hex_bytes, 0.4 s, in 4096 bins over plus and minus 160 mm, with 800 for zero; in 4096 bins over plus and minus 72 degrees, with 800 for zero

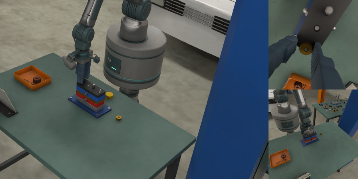R -127 1047 1574, 0 100 1, -45 1 -89, 34. Base. Camera 1170, 7 56 83, 99 -12 0

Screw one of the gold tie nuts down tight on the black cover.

8917B58017F28002559FB800800800
